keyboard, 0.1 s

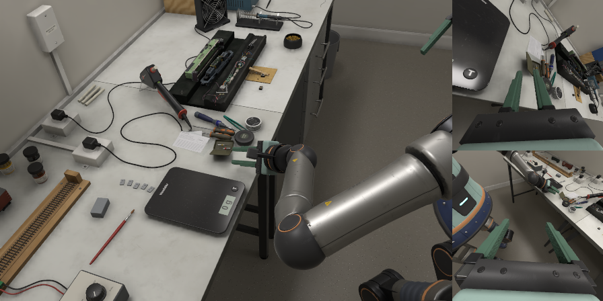R 483 532 863, -70 52 -49, -57 1 82, 80. L -23 750 779, -65 48 60, 11 -71 69, 23. Camera 796, -5 68 73, 100 7 0

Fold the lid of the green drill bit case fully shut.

L> a5 f3 w5 x4
